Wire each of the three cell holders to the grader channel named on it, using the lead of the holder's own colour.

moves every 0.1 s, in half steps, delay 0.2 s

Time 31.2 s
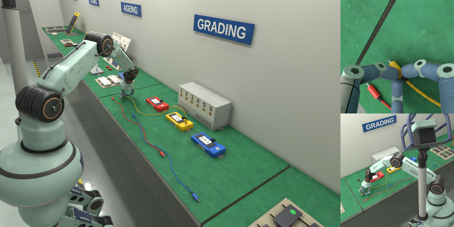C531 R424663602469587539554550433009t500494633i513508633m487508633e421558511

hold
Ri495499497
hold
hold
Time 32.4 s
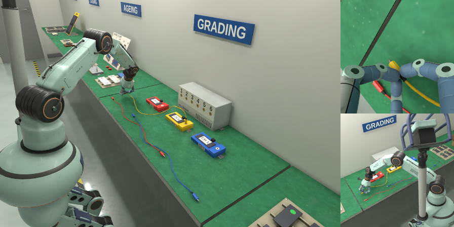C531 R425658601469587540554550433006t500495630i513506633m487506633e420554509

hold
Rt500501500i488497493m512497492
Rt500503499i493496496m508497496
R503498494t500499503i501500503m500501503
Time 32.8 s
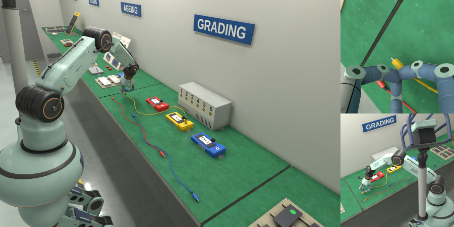C531 R425656600469587539554550433000t500497629i509505630m491504630e420553508

R514490480500504502500i498499502m502500502
R527480462502510502500m503499501
R541468442505514505500i495497500m505498500
R546464437505514505500i495497499m506498499
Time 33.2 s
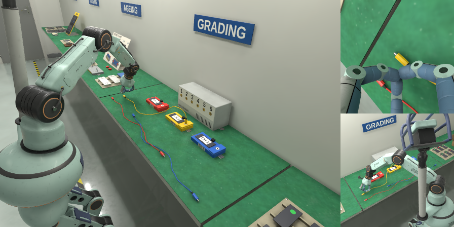C531 R427655598469586540553550432001t500496632i510505633m490505633e421551507

R529478461502510502500i498499499m502500499
Rt500503498i496498496m505498496
hold
hold
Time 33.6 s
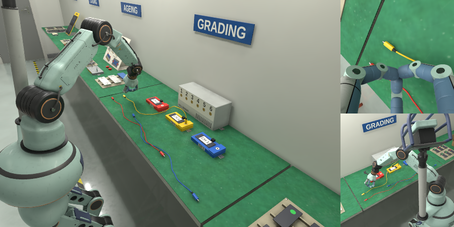C531 R435649587471584545545554429000t500495633i508504634m491504634e424541499

R500500498
hold
Rt500502499m504498497
R498500502i497498497m504499497
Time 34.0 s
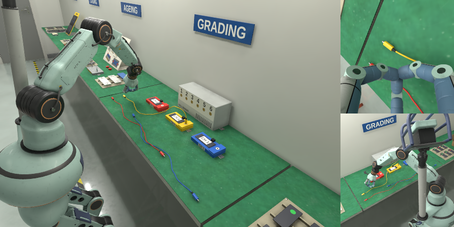C531 R435649588471585545545553429000t500495632i508505633m492504633e424542499

R490490510498498500500t500497499i500501498m500501498
R480484521498496498500t500488500i507505499m493505499
R475508528496492497500t500483501i512507500m488508500
R474538530496490497500t500484501i512507501
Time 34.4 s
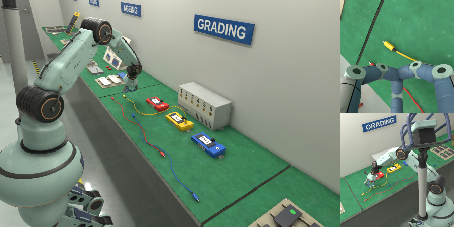C531 R434648588471585544546553429000t500495632i508505633m491505633e424541499

R481548525496494497500
R489540516i503502500
R495522505t500499500i501500500m499500500
R498508500
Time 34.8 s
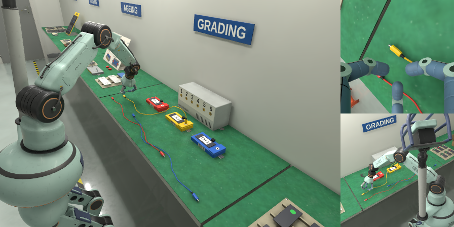C531 R429654594470587540551550430030t500477633i520512633m481512633e422547504

hold
hold
R497508508
R493516517
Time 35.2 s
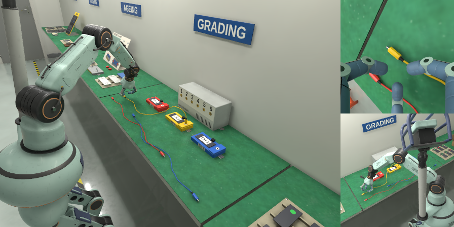C531 R428657595471587540551550430032t500476633i521512633m480512633e422549506

R490524523500502500500
R490526523
R491528519502502500500
R493526515
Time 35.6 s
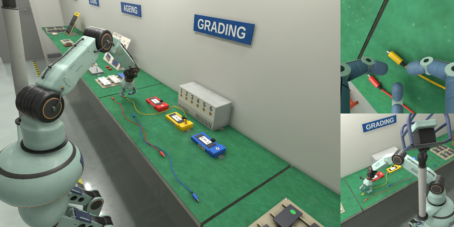C531 R427659598471587540550550429032t500476633i521512633m479512633e421553508

R494526509
R495520505
R498516502
R500512502
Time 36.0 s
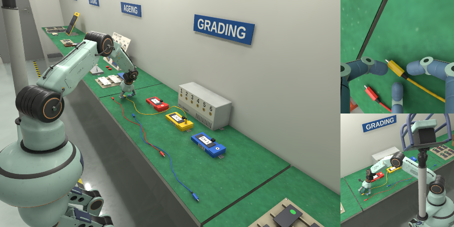C531 R425665601471586541550550429032t500476633i521512633m479512633e421558511

hold
Ri500501501
Ri500502501
Ri500502502m501502501
Rt500505500i496500501m504500501
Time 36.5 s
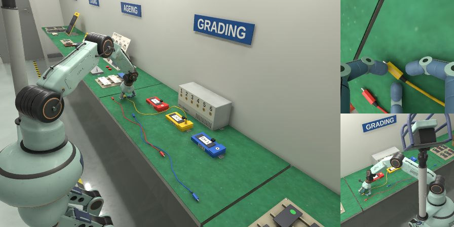C531 R425667601471586541550550429030t500476633i520510632m479510632e421559512

Ri496499501m504499501
R497510504500500500500t500505500m504499501
Rt500504500i496499501m504499501
Ri496499501m504499501
Rt500503500i496499501m504499501
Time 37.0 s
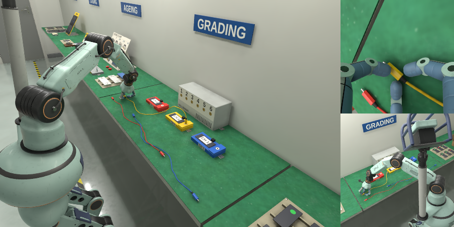C531 R425667601472586541550550429022t500481633i517509632m482508632e421559512

R498508500t500503500i496498500m505499500
Rt500503500i496498500m505498500
Rt500504500i496498500m500501500
Ri499500500
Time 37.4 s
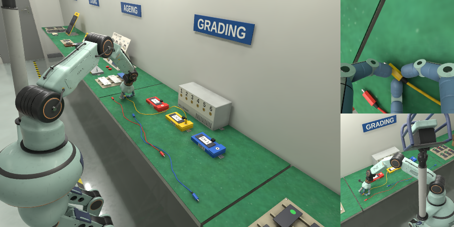C531 R425667602471586542550551429016t500483632i513507632m486507633e421559512

Rt500504500
Rt500502500i501500499
Rt500501499i496498498m504498498
Rt500503499i494497497m506497497
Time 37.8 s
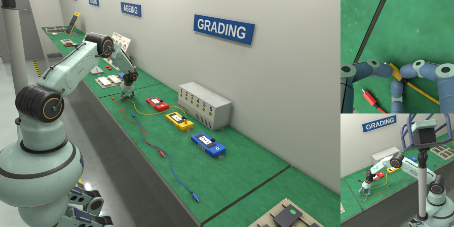C531 R425667602471586542550551430015t500484632i512507633m485508633e421559512

Rt500503499i494497497
R500500498
R500492498
R500482500
R500476500
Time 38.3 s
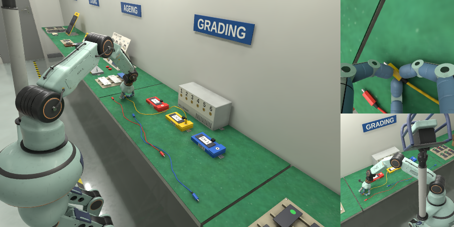C531 R425667602471586542550551429012t500485631i511506633m487506632e421559512

R500484498m505499497
hold
hold
hold
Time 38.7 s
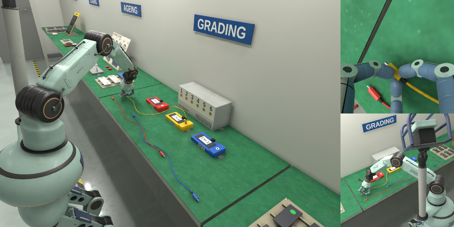C531 R425663601471586541550550429011t500486631i511505633m487506632e420557511

R500494500t500502499i492497495m508498496
R500486498t500504498i489496493m510496494
R503480496t500504497m510496493
R503476494t500503498i489497492
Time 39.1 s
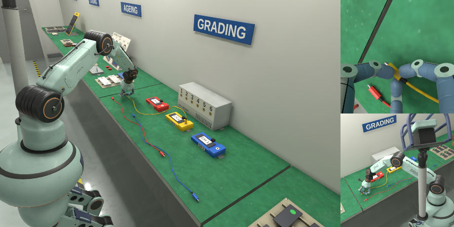C531 R425662601471586541550550429010t500487631i511505633m487506632e420556510

R505472495t500501499m511497493
R505472495t500500501i488497492
R503482494
Ri488498492
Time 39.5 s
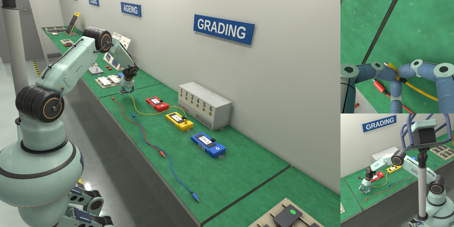C531 R426657600471586541550550429008t500489628i511504633m487506632e420553509

hold
Rm512497492
R500498500t500501500i486497490m513497491
R502492500t500502500i485497489m515496490
R502486498i484497488m515496489
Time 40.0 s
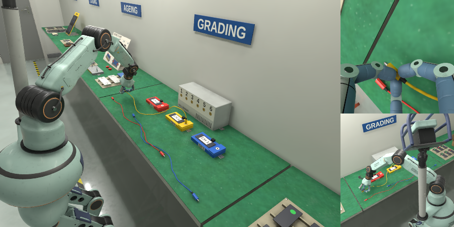C531 R426656600471586541550550429008t500489629i511504633m487506632e420551508

R503482496
R503484496m516496489
R503492496
R500498498i483497488
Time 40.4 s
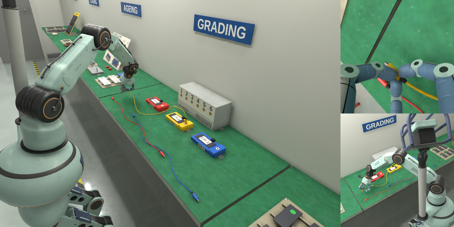C531 R426652599471586541550550429008t500490629i511504633m487506632e420549507

Rt500501501
Ri483497487
R500502502t500499501i485498489m514497490
R497514506t500497502i487499491m512498492
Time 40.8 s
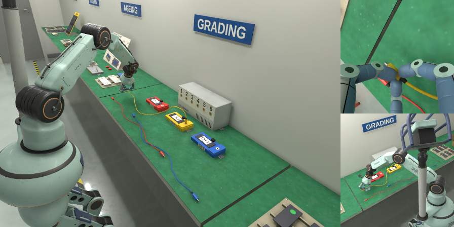C531 R426652599471586541550550429008t500490629i511505633m487506632e420549506

R494528509t500496503i488500492m511499493
R492540511i490500493m510499494
R492544511t500498502i491500494m509500495
R495544507i492499494m508499495
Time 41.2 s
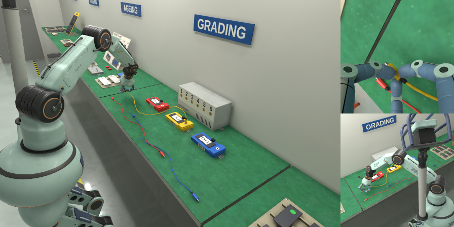C531 R426656600471586541550550429010t500487631i511505633m487506632e420551508

R497540504500502500500t500499501i492499495
R498534500m507499496
R500524498i493500496
R500512500m506499497
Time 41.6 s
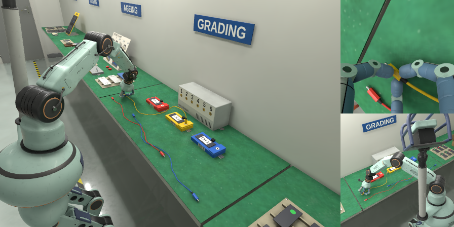C531 R425665602471587541549550429012t500485632i511505632m487507632e420557511

hold
hold
Rt500500501i497500498m503499498
Rt500500501i500499500m501500500
